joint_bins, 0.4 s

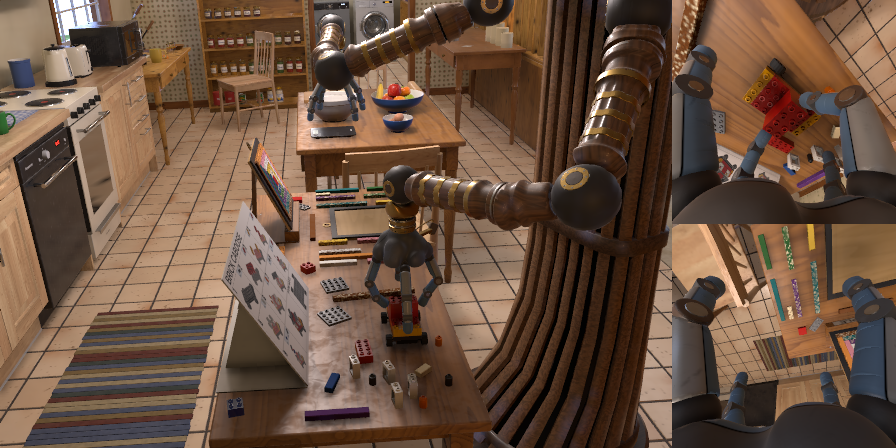R joints 29 66 79 95 -66 -102 -130, 259 -852 1074, 0 0 -100, 98 18 0, 195, tips 0 -110 179, 109 0 179, 0 109 179, -109 0 179. L joints 41 57 -111 109 52 -84 52, 512 66 849, -1 1 -100, -91 42 1, 65, tips 0 43 178, 119 0 176, 0 -42 178, -116 0 176. Torso joints 483. Base. Camera 1150 1199 1598, -36 -85 -39, -91 41 -4

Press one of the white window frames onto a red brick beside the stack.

128 128 128 128 128 128 128 255 128 128 128 128 128 128 128 128 128 128 128 128 128 128 128 129 128 128 128 93 128 129 128 144 128 118 128 126 129 109 128 117 128 128 128 128
